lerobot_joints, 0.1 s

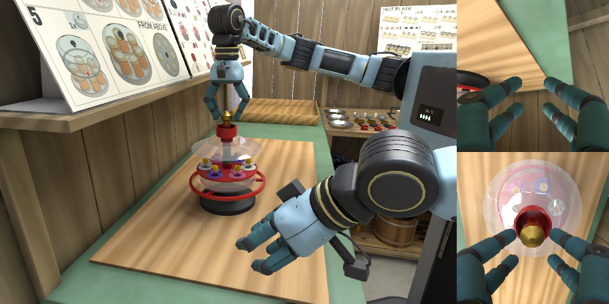R joints 104 34 -86 67 -84 106 -124, 566 -228 259, 0 0 -100, 93 -37 0, 38, tips 18 -27 131, 19 27 131, -19 27 131, -19 -27 131. L joints 81 52 -83 92 -86 49 75, 609 151 146, 43 -52 -74, 77 64 0, 24, tips 18 20 131, 19 -20 131, -19 -20 131, -19 21 131. Torso joints 648. Base. Camera 731 470 427, -22 -91 -36, -97 23 -1
{"right_j1.pos": 103.9, "right_j2.pos": 34.4, "right_j3.pos": -85.7, "right_j4.pos": 67.0, "right_j5.pos": -84.0, "right_j6.pos": 105.6, "right_j7.pos": -124.4, "right_grip.pos": 34, "right_thumb_x.pos": 18.4, "right_thumb_y.pos": -26.7, "right_thumb_z.pos": 131.1, "right_index_x.pos": 18.6, "right_index_y.pos": 27.0, "right_index_z.pos": 131.4, "right_middle_x.pos": -18.6, "right_middle_y.pos": 26.8, "right_middle_z.pos": 131.0, "right_ring_x.pos": -18.6, "right_ring_y.pos": -26.7, "right_ring_z.pos": 131.0, "left_j1.pos": 81.1, "left_j2.pos": 52.4, "left_j3.pos": -82.7, "left_j4.pos": 92.1, "left_j5.pos": -85.6, "left_j6.pos": 48.8, "left_j7.pos": 75.3, "left_grip.pos": 22, "left_thumb_x.pos": 18.5, "left_thumb_y.pos": 20.3, "left_thumb_z.pos": 130.6, "left_index_x.pos": 18.6, "left_index_y.pos": -20.4, "left_index_z.pos": 130.8, "left_middle_x.pos": -18.6, "left_middle_y.pos": -19.9, "left_middle_z.pos": 131.1, "left_ring_x.pos": -18.6, "left_ring_y.pos": 20.7, "left_ring_z.pos": 131.0, "t1.pos": 648.0, "forward.pos": 0.0, "left.pos": 0.0, "turn_left.pos": 0.0}

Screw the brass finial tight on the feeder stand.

{"right_j1.pos": 103.4, "right_j2.pos": 32.3, "right_j3.pos": -85.0, "right_j4.pos": 62.8, "right_j5.pos": -85.4, "right_j6.pos": 105.9, "right_j7.pos": -157.6, "right_grip.pos": 33, "right_thumb_x.pos": 18.4, "right_thumb_y.pos": -26.5, "right_thumb_z.pos": 131.1, "right_index_x.pos": 18.6, "right_index_y.pos": 26.7, "right_index_z.pos": 131.4, "right_middle_x.pos": -18.6, "right_middle_y.pos": 26.8, "right_middle_z.pos": 130.9, "right_ring_x.pos": -18.6, "right_ring_y.pos": -25.9, "right_ring_z.pos": 131.3, "left_j1.pos": 81.1, "left_j2.pos": 52.5, "left_j3.pos": -82.7, "left_j4.pos": 92.1, "left_j5.pos": -85.5, "left_j6.pos": 48.8, "left_j7.pos": 75.3, "left_grip.pos": 22, "left_thumb_x.pos": 18.5, "left_thumb_y.pos": 19.9, "left_thumb_z.pos": 130.7, "left_index_x.pos": 18.6, "left_index_y.pos": -20.2, "left_index_z.pos": 130.7, "left_middle_x.pos": -18.6, "left_middle_y.pos": -20.3, "left_middle_z.pos": 131.2, "left_ring_x.pos": -18.6, "left_ring_y.pos": 20.8, "left_ring_z.pos": 131.0, "t1.pos": 648.0, "forward.pos": 0.0, "left.pos": 0.0, "turn_left.pos": 0.0}
